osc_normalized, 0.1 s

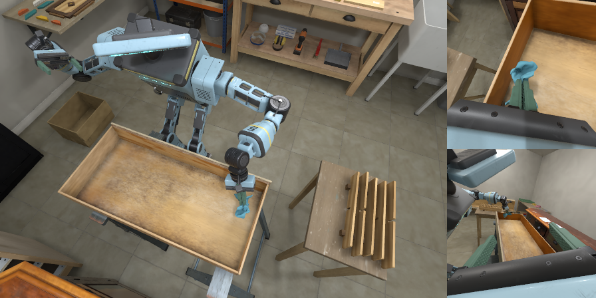R 352 -291 437, 36 93 -7, 85 -30 43, 110. L 522 571 179, 42 33 -84, 17 -94 -29, 3. Base. Camera 830 587 1093, -48 -17 -86, -36 93 2

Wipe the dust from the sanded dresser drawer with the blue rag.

[0.000, 0.000, 0.000, 0.000, 0.000, 0.000, -1.00, 0.014, -0.011, 0.008, 0.022, 0.016, -0.019, 0.90, 0.000, 0.000, 0.000]
